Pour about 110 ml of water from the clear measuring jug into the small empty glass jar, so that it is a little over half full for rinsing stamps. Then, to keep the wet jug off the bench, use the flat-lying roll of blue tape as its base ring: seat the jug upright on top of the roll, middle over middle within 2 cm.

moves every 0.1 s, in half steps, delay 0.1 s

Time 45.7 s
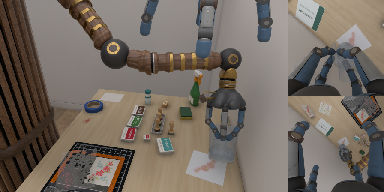C529 R527522358500600500521500598195t500390679i609500679m500609679r391500679e441473303 L574633414497593462407511535014t500516678i516500679m500482679r456500678e472564449

Lt502478486
Lt502478486m504538472
Lt502478486
Lt502478486m504539471
Lt502478486r532498486
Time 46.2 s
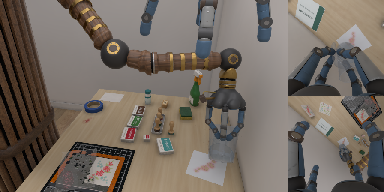C529 R527522358500600500521500598195t500390679i609500679m500609679r391500679e441473303 L574633414497593462407511535014t500516678i516500678m500482679r456500678e472564449

Lt502478486
Lt502478486m504538472
Lt502478486
Lt502478486m504538471
Lt502478486
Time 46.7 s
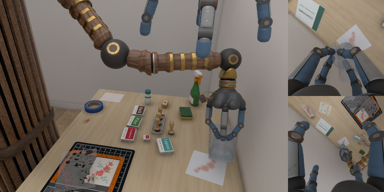C529 R527522358500600500521500598195t500390679i609500679m500609679r391500679e441473303 L574633414496593462407511535014t500516678i516500678m500482679r456500678e472564449

Lt502478486
Lt503478486
Lt503478486
Lt503478486
Lt503478486
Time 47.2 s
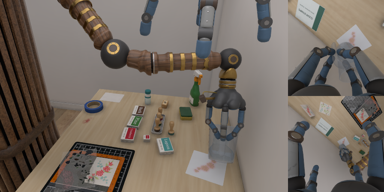C529 R527522358500600500521500598195t500390679i609500679m500609679r391500679e441473303 L574633414497593462407511535014t500516678i516500678m500482679r456500678e472564449

Lt503478486
Lt503478486
Lt503478486
Lt503478486
Lt503478486
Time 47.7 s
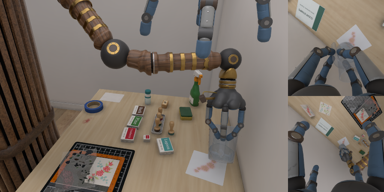C529 R527522358500600500521500598195t500390679i609500679m500609679r391500679e441473303 L574633414497593462407511535014t500516678i516500678m500482679r456500678e472564449

Lt503479486
Lt503479486
Lt503478486
Lt503479487
Lt503479487
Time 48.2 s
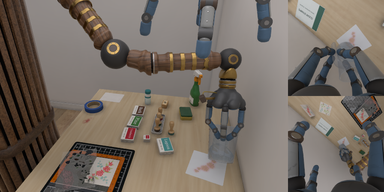C529 R527522358500600500521500598195t500390679i609500679m500609679r391500679e441473303 L574633414497593462407511535014t500516678i516500678m500482679r456500678e472564449

Lt503479487
Lt503479487
Lt503479487
Lt503479487
Lt503479486
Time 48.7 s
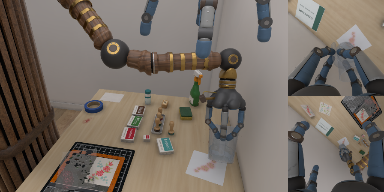C529 R527522358500600500521500598195t500390679i609500679m500609679r391500679e441473303 L574633414497593462407511535014t500516678i516500678m500482679r456500678e472564449

Lt503479487
Lt503479487
Lt503479487
Lt503479487m504539471
Lt503479487i463497472
